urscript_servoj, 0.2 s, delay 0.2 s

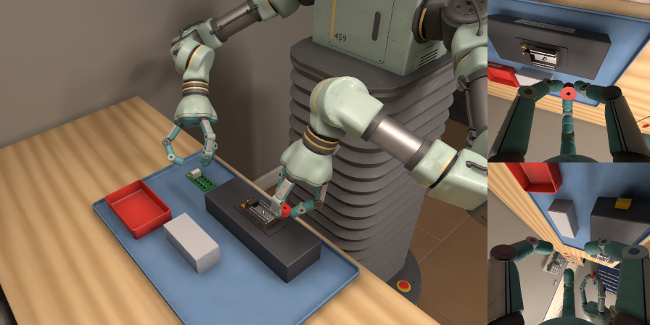R joints 50 41 -56 120 -147 76 81, 522 -72 150, 46 55 -70, -80 60 -4, 52, tips 0 -34 135, 29 17 135, -29 17 135. L joints 60 43 -59 126 -156 116 161, 471 156 150, 31 -18 -93, -57 75 -33, 21, tips 0 17 146, 16 -9 146, -16 -12 147. Torso joints 408. Base. Camera 882 572 725, -47 -62 -62, -77 63 -4
servoj([0.8802, 0.7104, -0.9702, 2.0888, -2.5646, 1.3233, 1.4219]) # right
rq_move(162) # right
set_thumb([0.000, -0.034, 0.135]) # right
set_index([0.029, 0.017, 0.135]) # right
set_middle([-0.029, 0.017, 0.135]) # right
servoj([1.0460, 0.7432, -1.0215, 2.1909, -2.7255, 2.0306, 2.8057]) # left
rq_move(217) # left
set_thumb([0.000, 0.017, 0.146]) # left
set_index([0.016, -0.009, 0.146]) # left
set_middle([-0.016, -0.012, 0.147]) # left
set_torso([0.408])
set_base([0.000, 0.000, 0.0000])

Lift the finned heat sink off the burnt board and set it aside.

servoj([1.1353, 0.4527, -1.2063, 1.9732, -2.6538, 1.7338, 1.4827]) # right
set_index([0.030, 0.017, 0.135]) # right
servoj([0.6549, 1.0191, -0.7073, 2.3135, -2.6281, 1.4929, 2.7585]) # left
rq_move(245) # left
set_thumb([0.000, 0.009, 0.142]) # left
set_index([0.005, -0.005, 0.141]) # left
set_middle([-0.001, -0.004, 0.139]) # left
set_base([0.000, 0.000, -0.0002])
